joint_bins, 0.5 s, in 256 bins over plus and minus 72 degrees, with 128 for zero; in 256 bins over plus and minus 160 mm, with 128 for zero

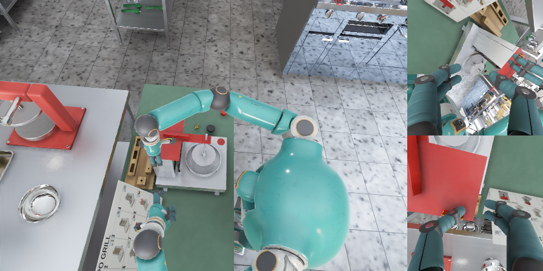R joints 104 28 -62 67 90 -103 -59, 530 -4 325, -1 0 -100, -50 87 1, 34, tips 0 -27 146, 12 25 146, -12 24 146. L joints 53 64 -14 120 -80 83 12, 420 149 336, 14 -62 -77, 63 -54 55, 51, tips 0 34 146, 12 -33 147, -12 -33 147. Torso joints 467. Base. Camera 273 290 1174, 12 -47 -88, -94 -34 5

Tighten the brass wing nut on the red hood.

130 125 127 111 125 129 114 62 128 127 128 128 128 128 128 128 128 128 128 128 128 128 128 128 101 128 128 128 128 128 128 128 128 128 128 128 128 128
